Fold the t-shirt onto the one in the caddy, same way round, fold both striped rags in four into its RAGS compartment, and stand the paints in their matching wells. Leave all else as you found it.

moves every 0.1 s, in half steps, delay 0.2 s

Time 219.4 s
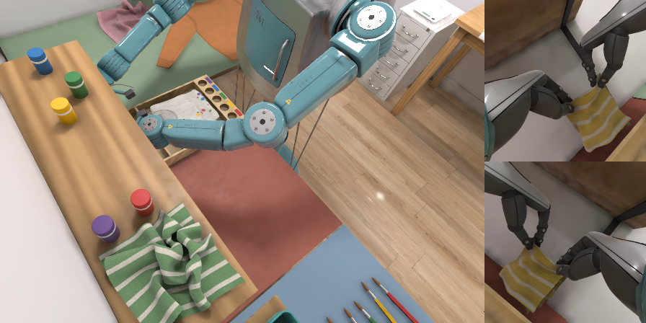C558 R403678377474581447444443441000t514539625i522552626m504556624e464638478 L415677359441581497577557528000t515460624i521446627m505444624e530630357

R500518500 L500516500
L500510500
hold
hold
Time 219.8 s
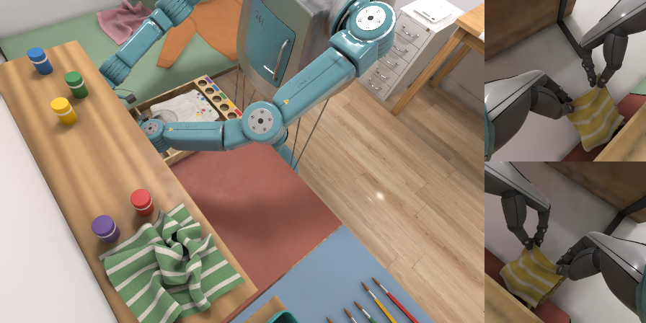C558 R403682377474581447444443441000t514539625i522552626m504556624e466639476 L415682359441581497577557528000t515460624i521446627m505444624e530633360

hold
hold
hold
L500498498
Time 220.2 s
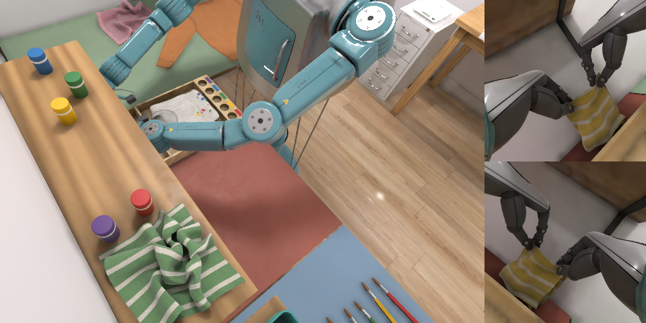C558 R403682377474581447444443441000t514539625i522552626m504556624e466639476 L415682359441581497577557528000t515460624i521446627m505444624e530633361

hold
hold
hold
hold
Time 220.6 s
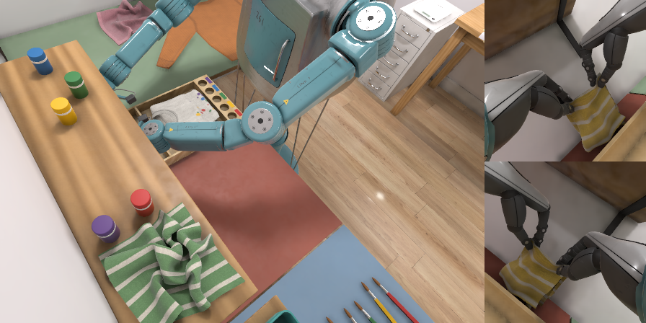C558 R403682377474581447444443441000t514539625i522552626m504556624e466639476 L415682359441581497577557528000t515460624i521446627m505444624e530633360

hold
hold
hold
hold
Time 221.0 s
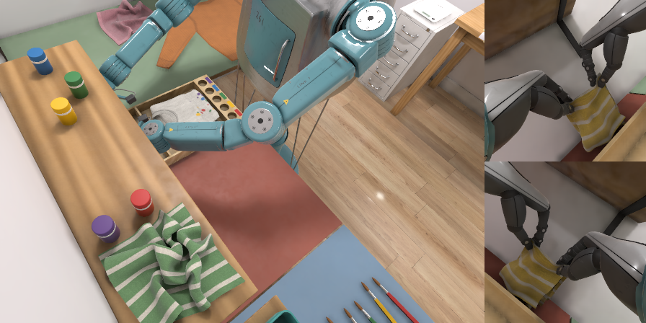C558 R403682377474581447444443441000t514539625i522552626m504556624e466639476 L415682359441581497577557528000t515460624i521446627m505444624e530633360

hold
hold
hold
hold
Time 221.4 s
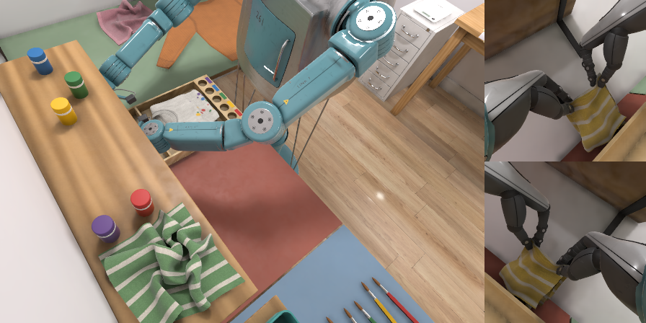C558 R403682377474581447444443441000t514539625i522552626m504556624e466639476 L415682359441581497577557528000t515460624i521446627m505444624e530633360

hold
hold
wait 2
R502504502 L502502502
R504506506 L506504504
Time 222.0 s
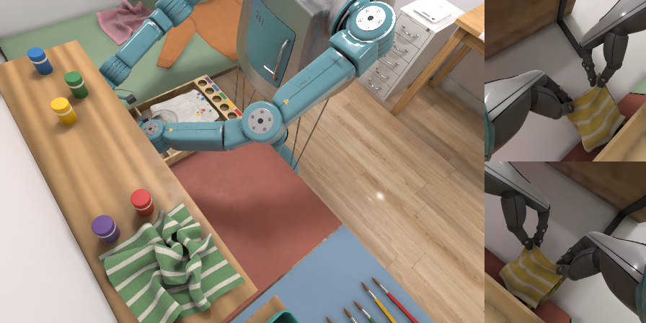C558 R403682377474581447444443441000t514539625i522552626m504556624e466639476 L415682359441581497577557528000t515460624i521446627m505444624e530633360

R508508508 L510508506500498500500
R510508510 L512510508
R514510510500498500500 L516510512500498500500
R516510512 L518508514500498500500
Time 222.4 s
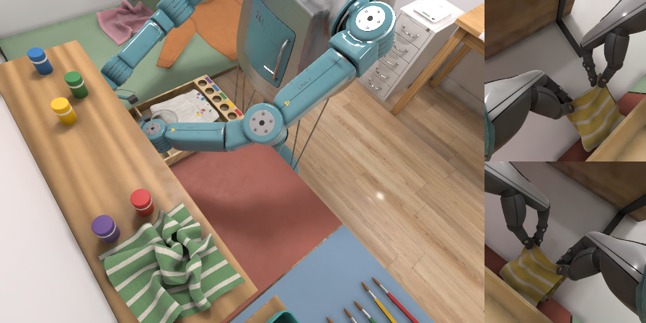C558 R404683378474581447443443441000t514539625i522552626m504557624e466641477 L416683360441581496577557529000t515460624i521446627m505444624e531634360

R516506514502498500500 L518508514
R516506516 L518508514500498498500
R518506514 L518506514
R518506514502498498500 L518504514502498498500e512500488
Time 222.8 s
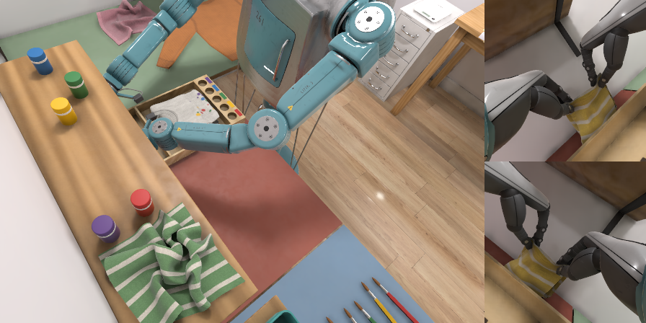C558 R408685381474581448444443439000t514539625i522552626m504557624e468643481 L420685363441581496577557530000t515460624i521446627m505444624e534637359

R518504514 L520506514e510500486
R518506516 L518506516502500498500e512502488
R518506516502500498500 L520506514e514506492
R518504514 L518504514500500498500e512506494
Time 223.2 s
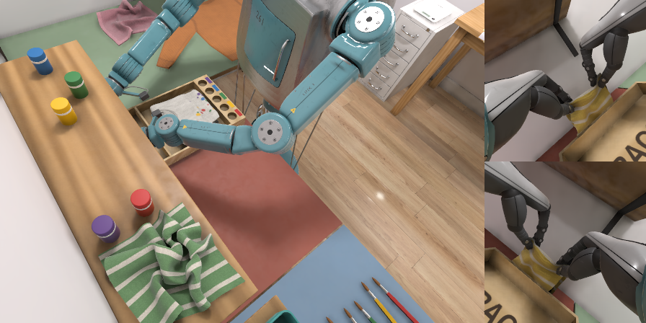C558 R412686384476582448444444438000t514539625i522552626m504557624e469646486 L424686366442582496577556531000t515460624i521446627m505444624e536637356

R518506514502498498500 L518506514500498496500
R516510514502498498500 L518508514
R514508512502498498500 L518508514502498498500
R516508512502498498500 L518508514502498498500
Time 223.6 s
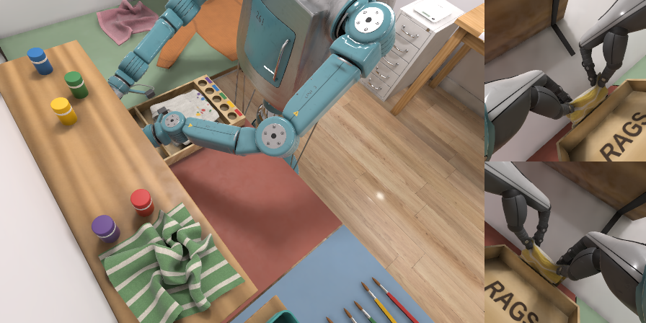C558 R416687387477583449444446437000t514539625i522552626m504557624e470648490 L428687369444583495578554532000t515460624i521446627m505444624e539639355

R516510514502496498500 L518508514502498496500
R516512514504496498500 L516510514
R516510512 L516510514502498498500
R516510512502498498500 L518512512502498498500
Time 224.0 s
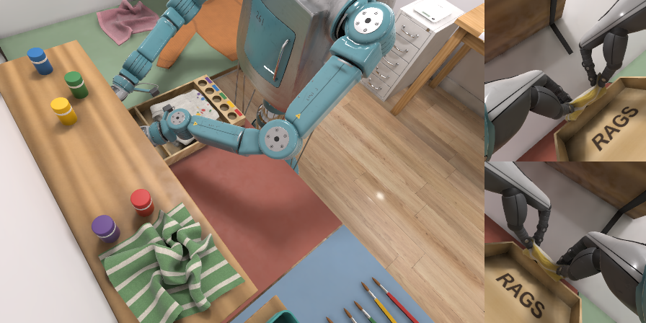C558 R419689389479584450444448435000t514539625i522552626m504557624e471649494 L432689372446584496578552534000t515460624i521446627m505444624e541640354

R514510514502498498500 L518512512502498496500
R514512514502500498500 L516512512
R516512512502500498500 L516512512500500496500
R516514512502500498500 L516514512
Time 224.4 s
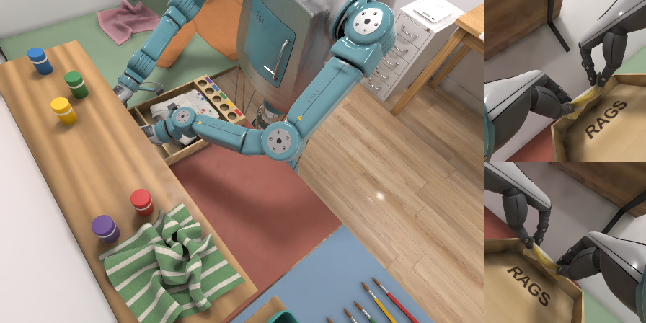C558 R423692392481585451445450434000t514539625i522552626m504557624e471649497 L436691375448585496579550536000t515460624i521446627m505444624e543642355

R514514512504500498500 L514514512502500496500
R514516512504500498500e498498512 L514514512e504502500
R514516512e500500512 L516514512502500498500e504502500
R514514512502500496500e506504512 L516514512502500498500
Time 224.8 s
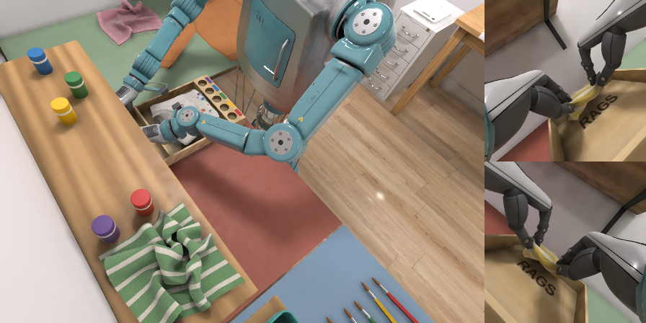C558 R426695394482587453444452433000t514539625i522552626m504557624e474651499 L439694377450586497580548536000t515460624i521446627m505444624e545644355

R516514512 L516514512502500496500
R516514512504500498500 L516514512500500496500
R516512514504500498500 L516512512500500496500
R516510514 L516512512502500496500
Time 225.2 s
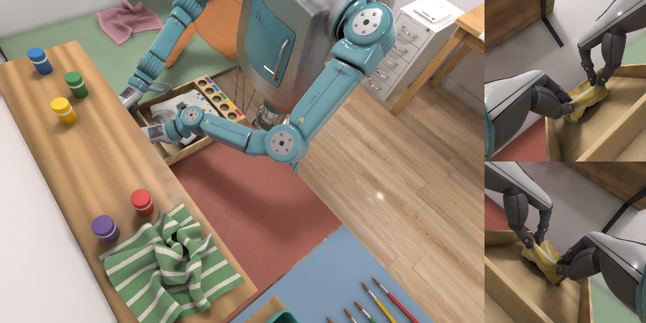C558 R429698397484588454443454432000t514539625i522552626m504557624e475652502 L442698380452588498581546537000t515460624i521446627m505444624e546645355

R516510514502500498500 L516512512502500496500
R516510512504500496500 L516510512502500496500
R516510512 L516510512
R514508512502500498500 L514508510502500498500
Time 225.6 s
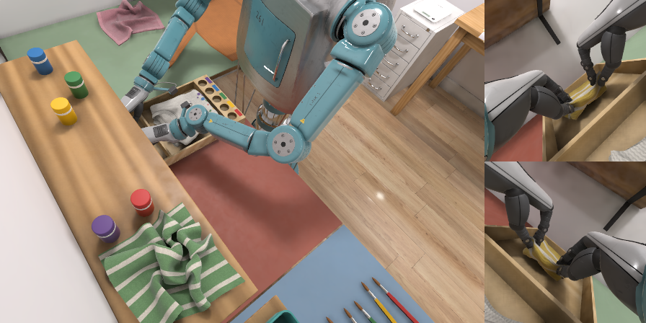C558 R433700400485589456442457431000t514539625i522552626m504557624e477653504 L446700383454589498582543537000t515460624i521446627m505444624e548646356

R510506510502500498500 L512506508
R506504506 L508504506500500498500
R504504502
hold
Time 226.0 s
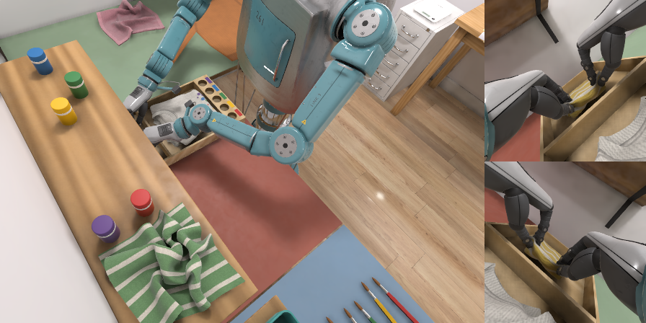C558 R436702402487590458441459430000t514539625i522552626m504557624e478653507 L449702385455589499583542538000t515460624i521446627m505444624e549647356

hold
L500500500
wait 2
L502500500
L502502500
hold
L500500500
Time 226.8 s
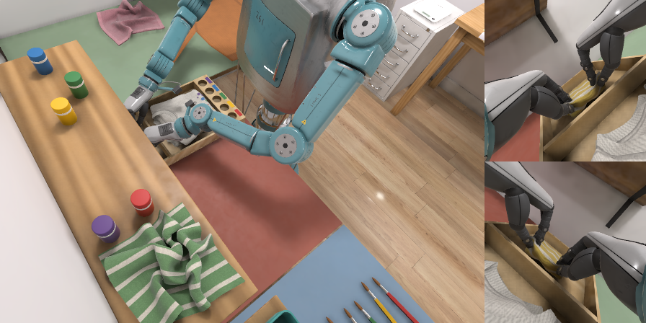C558 R436702402487590458441459430000t514539625i522552626m504557624e478654507 L449702385456590499583541537000t515460624i521446627m505444624e550648356

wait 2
R498498500502498500500t504527488i497480491m500496498 L498500500500500498500t503475489i498520491m500503498
Rt502511495i498494497m500502500 L498498498t501490495i499507496m500497500
R496498500502500498500t501494499i499510499m500509501 L498498498502500498500t500507499i499492499m500491501
R498500498t501487500i500515499m500510501 L498498498502500498500t499514500i499487499m500489502
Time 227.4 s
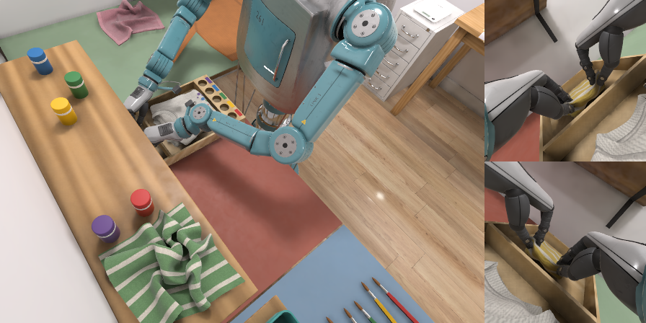C558 R436702402487590458442459430000t514539625i521552626m504557624e478653507 L449702385456590499583541537000t516460624i522446627m504444623e549648356

R498500498502500498500t502484501i500514499m500509502 L496498496t500517501i500486499
R498500498t501489501i500510500m500504501 L496498498500500498500i500491500
R496498498t500496500i500503500 L496498498502500498500t500504500i500497500
R498498498502500498500 L498498498502500498500
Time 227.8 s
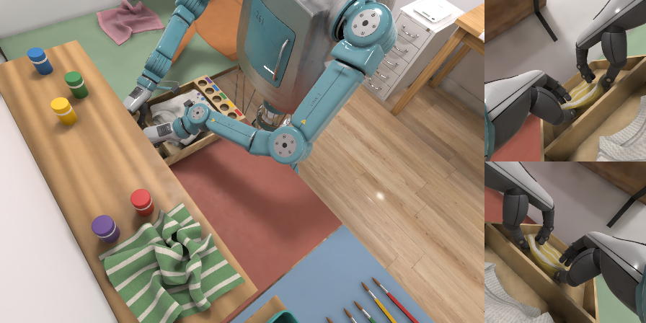C558 R436702402489591460441461429025t515527624i521566625m504567625e476652506 L448702384457591500584539538025t515473624i521433625m504433625e549647356

R498498498t500501500 L498498498t500499500i500501500
R498498498502498498500 L496498498500500498500
hold
hold
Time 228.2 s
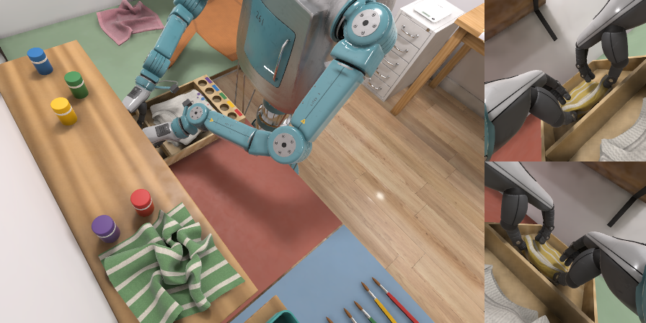C558 R435701401490591461441463429027t515526624i521568625m504568626e475651506 L448701384459591501584538538027t515475624i521432625m504433625e548646356

Lt500499500
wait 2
R500496500 L502496502502500498500
R502490500 L504490502e496490490
R504484502502500500500 L504484502500500498500
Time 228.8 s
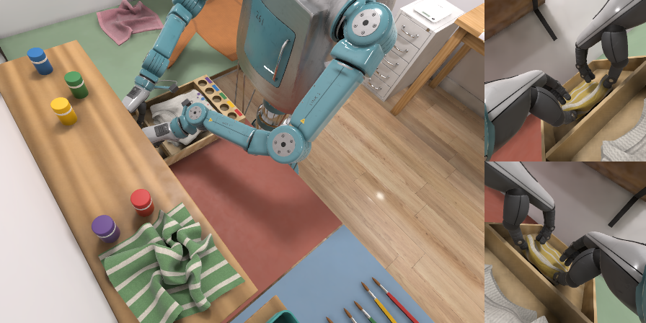C558 R435701401490592461441463428027t515526625i521568625m504568626e474651506 L448701384459591501585537538026t515474624i521433625m504433625e548646356

R504480504502502498500 L506480504500502498500
R506476506502502498500 L508476506502502496500
R506474508502500498500 L508474504502500496500
R506472508504500496500 L510474504502500496500
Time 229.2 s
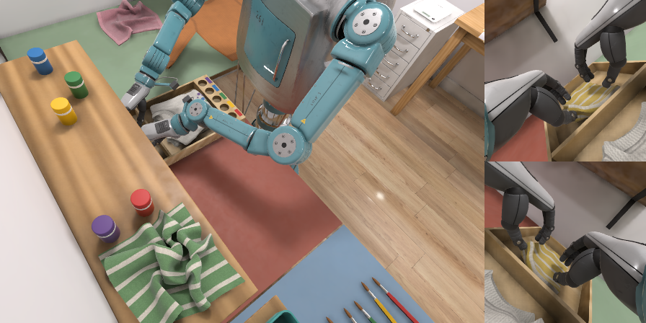C558 R436698402490592462440464428027t515526625i521568625m504568626e473650507 L449698385461592501585536538026t515474624i521433625m504433625e547644353

R506474508506500496500 L510474504504500494500
R508474508506500496500 L512474504504500494500
R508476508504500496500 L512476506502500494500
R508476510504500496500 L514476506502500494500
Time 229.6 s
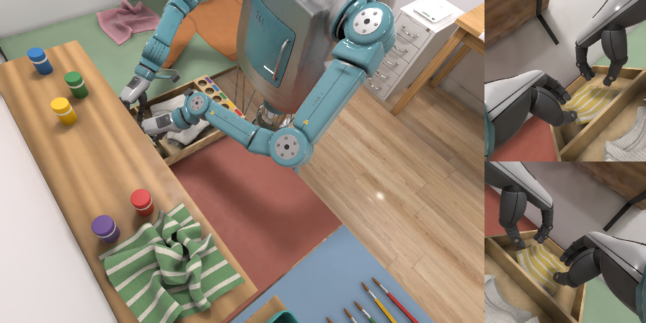C558 R437692404493593465439468427027t515526625i521568625m504568626e471648509 L451692386464593504587531539026t515474624i521433625m504433625e548642350

R508476512506500496500e482480510 L514476506502500494500
R508476512506500496500 L514476504502500494500
R508476514506500494500 L514476504504500494500
R508476514504500494500 L516478504504500494500e498484486
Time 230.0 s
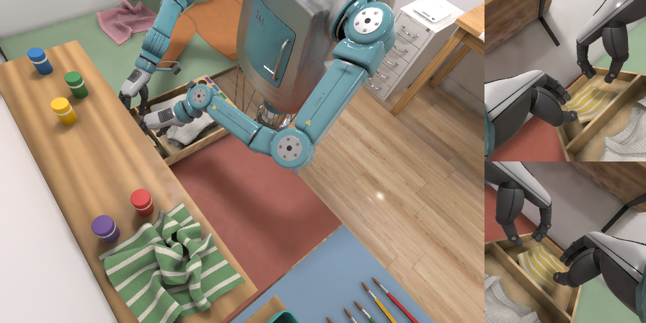C558 R439687406495595468438472426027t515526625i521568625m504568626e468645511 L454687387469595505588527539026t515474624i521433625m504433625e548640348

R508478516504500496500 L516478506502500494500
R510478516506500496500 L516476506502500494500
R510478518506500496500 L518478506504500494500
R508480516504500496500 L518480504504500494500
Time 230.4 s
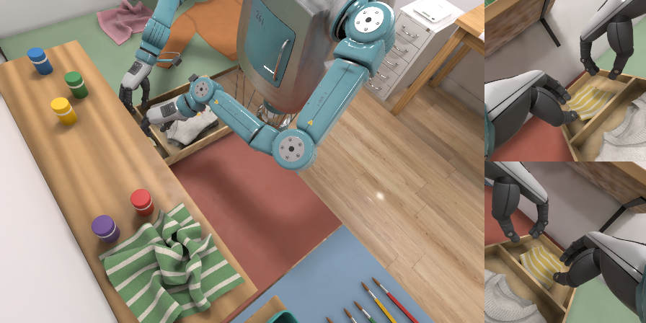C558 R441682410499596471437477426027t515526625i521568625m504568626e466641514 L458682388473596507589523540026t515474624i521433625m504432625e548637345

R508482514504500496500 L516484504502500494500
R506486512 L512486502
R504492510502498498500 L508490502500500496500
R502496506 L504496502
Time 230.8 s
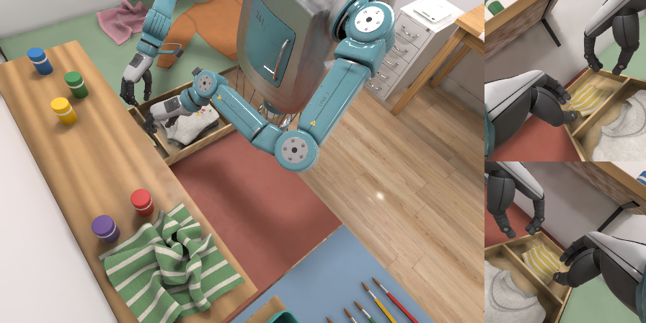C558 R443678413501597475437481425027t515526625i521568625m504568626e465639516 L462678389477597509590518540026t515474624i521433625m504432625e549635343

R500498502502500500500
hold
hold
hold
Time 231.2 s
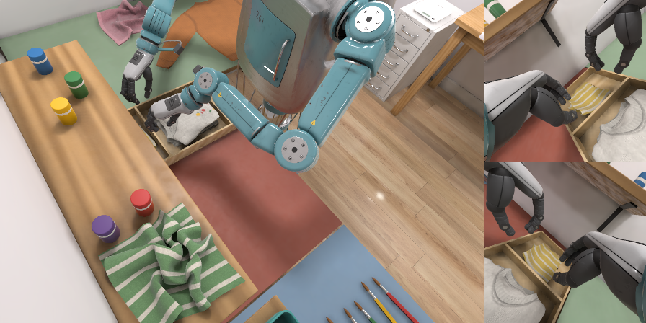C558 R444677414502597476437482424027t515526625i521568625m504568626e464638517 L463677389478597509590517540026t515474624i521433625m504432625e548635343

Lt515496501i501489501m500495502
Lt539476492i502464498m499474504
Lt550457477i504444487m499442496
Lt536442461i505439473m500430482
Lt503441455i503464479m501442473
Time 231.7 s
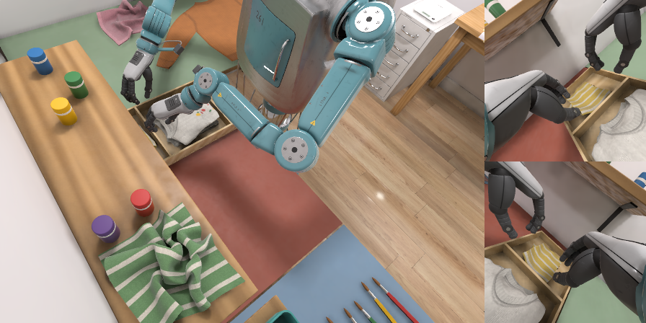C558 R444677414502597476437483424027t515526625i521568625m504568626e464638517 L463677389478597509590517540031t532468624i522419626m504425628e548635343

Lt492462469i501483487m501469478
Lt488483487i500494494m500492493
Lt497500501i497506506m500509507
Lt496513510i491536523m499548522
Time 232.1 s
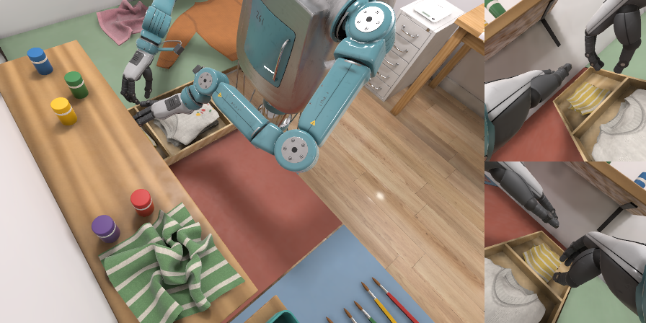C558 R444677414502597476437482424027t515526625i521568625m504568626e464638517 L463677389478597509590517540031t564402577i526363603m504350606e548635343

Lt489527513i491570527m500590503
Lt477539508i495580514m502592464
Lt468544496i499553502m503557451
Li501524497m502518464
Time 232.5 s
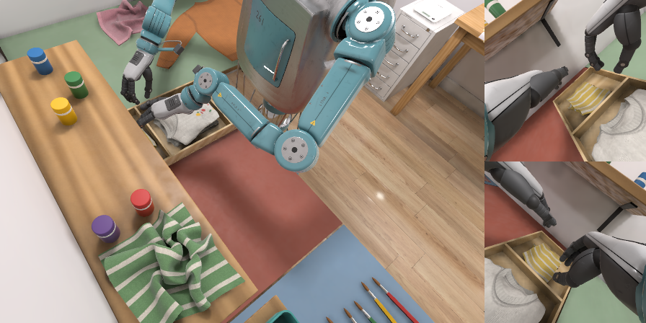C558 R444677414502597476437482424027t515526625i521568625m504568626e464638517 L463677389478597509590517540000t555410585i518394624m503399626e548635343

Lt486517494i500506499
Lt494505497i500507498m500501496
L500500498t496504499i500505499
R498502496 L498502496500498500500t498502499m500500499
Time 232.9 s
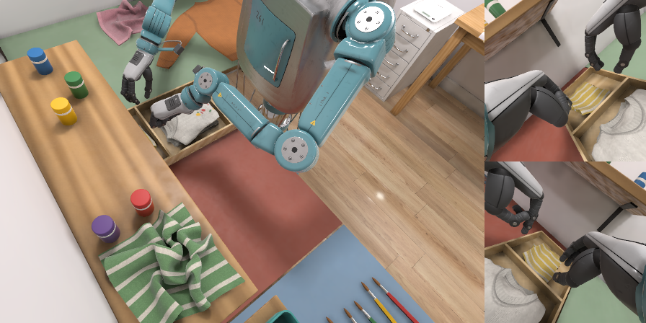C558 R444677414502597476437482424027t515526625i521568625m504568626e464638517 L463677389478597509590517540000t525452582i517446626m506456576e548635343

R498506492502500498500 L492502492498496502500t499502500i500501500
R496508488 L488506488496496502500
R494510486502500496500 L484508484494494502500
R492512484504500496500 L482510482494492502500
